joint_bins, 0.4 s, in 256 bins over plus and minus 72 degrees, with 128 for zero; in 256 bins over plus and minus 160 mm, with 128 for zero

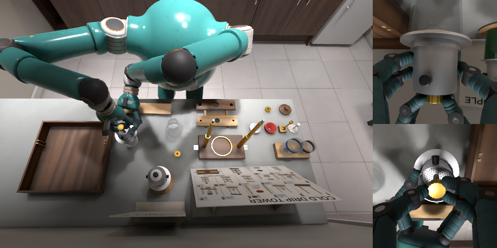R joints 117 80 -74 128 107 -89 158, 397 -191 170, 0 -1 -100, 13 -99 1, 16, tips 0 -16 145, 12 17 146, -12 16 146. L joints 147 -2 -102 107 -123 90 -130, 391 -193 125, 86 -13 -50, 16 99 0, 52, tips 0 35 145, 12 -34 146, -12 -33 146. Torso joints 393. Base. Camera 655 71 812, -41 -1 -91, -7 100 2

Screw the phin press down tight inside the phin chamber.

128 128 128 128 128 128 132 1 128 125 129 128 131 129 128 131 129 128 128 128 128 128 128 128 75 128 123 127 128 132 126 128 132 126 128 128 128 128
